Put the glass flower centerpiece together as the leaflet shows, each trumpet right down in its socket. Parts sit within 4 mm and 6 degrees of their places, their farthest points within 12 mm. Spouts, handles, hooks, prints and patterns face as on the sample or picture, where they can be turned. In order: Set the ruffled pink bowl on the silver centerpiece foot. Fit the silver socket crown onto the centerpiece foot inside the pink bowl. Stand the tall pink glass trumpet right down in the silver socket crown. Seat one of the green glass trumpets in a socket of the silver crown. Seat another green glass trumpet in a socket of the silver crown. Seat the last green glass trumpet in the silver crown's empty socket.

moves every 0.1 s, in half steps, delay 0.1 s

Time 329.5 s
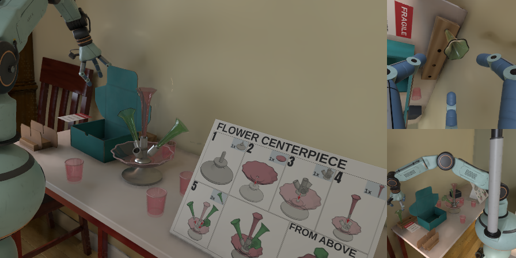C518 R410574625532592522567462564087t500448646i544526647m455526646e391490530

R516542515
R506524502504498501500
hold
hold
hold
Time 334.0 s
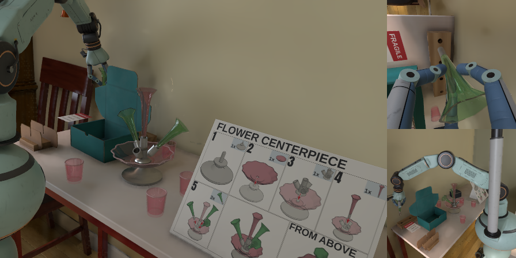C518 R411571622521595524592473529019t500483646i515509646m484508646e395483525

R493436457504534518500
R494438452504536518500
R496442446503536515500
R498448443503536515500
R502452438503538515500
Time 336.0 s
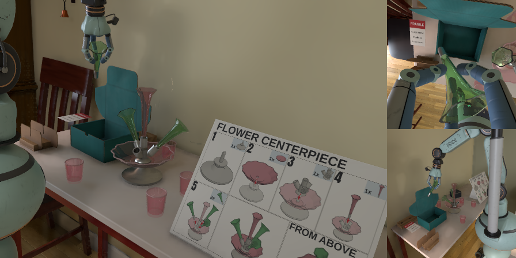C518 R423542552497597524541523412019t500483646i515509646m484509646e396443465

R529512429500536513500
R529514429499538514500
R528518431499538514500
R530520432500536513500
R531520430500536513500
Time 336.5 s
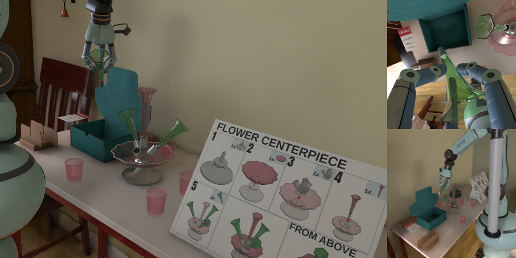C518 R431546533493596527505527404019t500483646i515509646m484509646e393441455

R532524429500536513500
R534526430499536512500
R534528430497536513500
R535532428499538514500
R535536428502538514500
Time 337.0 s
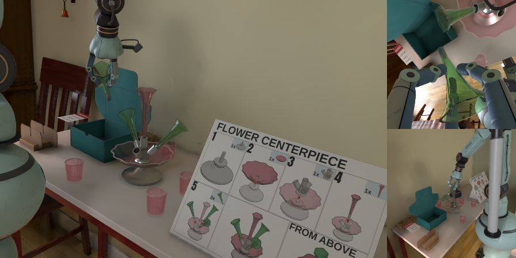C518 R441553514490595531468526409019t500483646i515509646m484509646e392441454

R536538427502536514500
R538540428500536513500
R539546426500536513500
R541550428502536514500
R544560430502536514500
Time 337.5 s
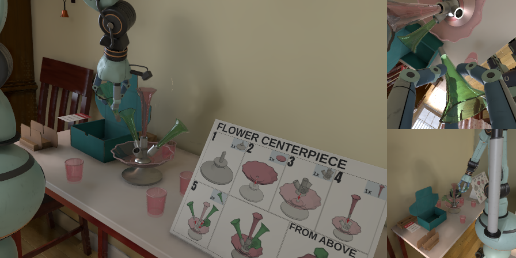C518 R451565494489592537435521427019t500483646i515509646m484509646e402443457

R545564439502534514500
R536562467503526510500
R524550498501514506500
R511528509499506502500
hold
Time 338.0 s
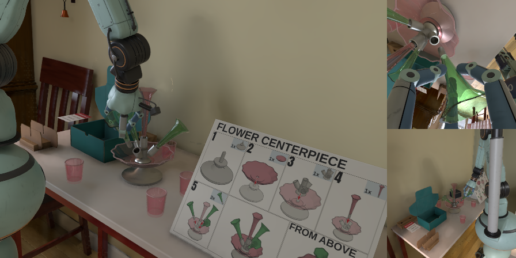C518 R460580487489590541420516442019t500483646i515509646m484509646e422448459

hold
hold
R505510509502500494500
R509520517506498489500
R508522519506498489500
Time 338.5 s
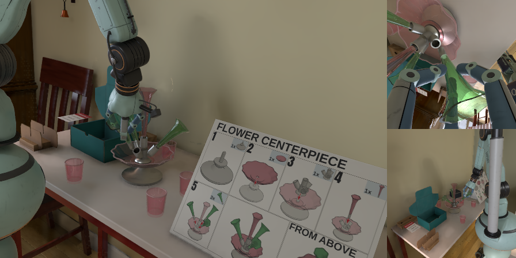C518 R461582489492590543421521442019t500483646i515509646m484509646e424449459

R509518515505498491500
R507516513
R506516512
R507518518i484493492m514495493
R508522519501500498500
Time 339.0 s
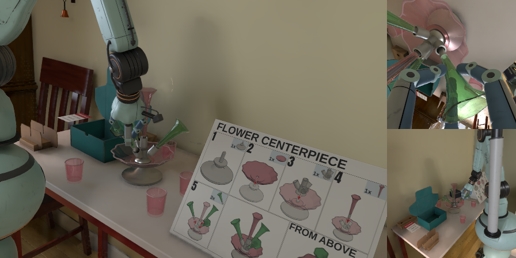C518 R463587493495590544423525442019t500483646i515509646m484509646e429452462

R506522515504500498500
R503518510507502498500
R502510504
R500502500501500498500
hold
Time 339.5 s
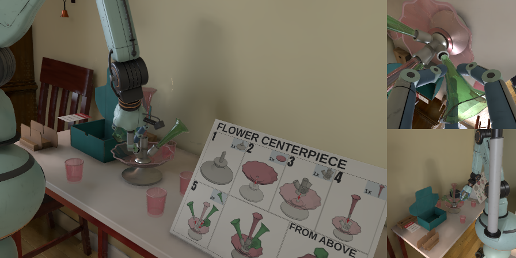C518 R464591495497588547423528443019t500484646i515509646m484509646e433455463

hold
hold
hold
hold
hold
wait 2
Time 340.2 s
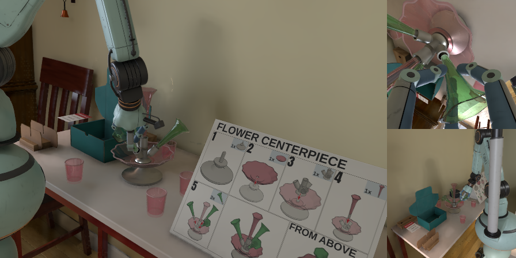C518 R464590495497588547423528443019t500484646i515509646m484509646e433455463

hold
hold
hold
hold
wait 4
Ri485492492
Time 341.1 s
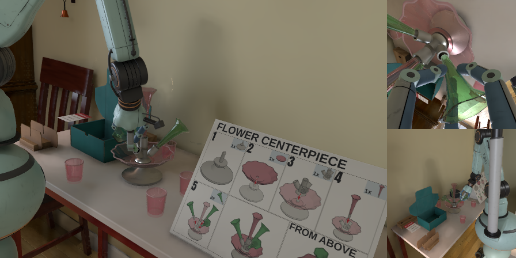C518 R464590495497588547423528443019t500484646i515509646m484509646e433455463

Rt500505498i493496497m507497497
Rt500499500i500500501m499500500
Rt500498500i502501500m498501500
Rt500496500i503502500m496502500
Rt500487500i510506499m490506500
Rt500476500i522513498m479512500
Rt500477501i520511500m481511501
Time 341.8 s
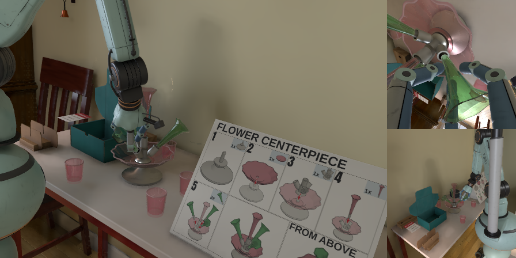C518 R464590495497588547423528443044t500470646i525515646m474515646e433455463

Rt500485500
hold
Ri502501500m498501500
hold
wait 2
R497482485
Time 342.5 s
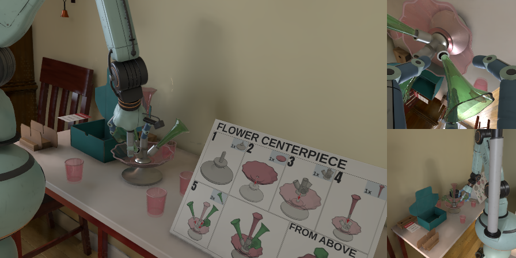C518 R464590495497588547423528443074t500455646i539523647m461523647e433455463

R490464470
R486452459
R485446453
R493442454
R503440454
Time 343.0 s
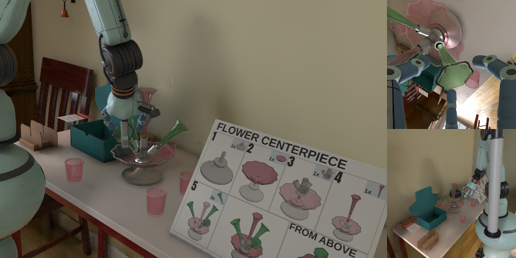C518 R461577485498588547423529443074t500455646i539523647m461523647e419447456

R518434453
R530432455
R528444464
R520462475
R510482487
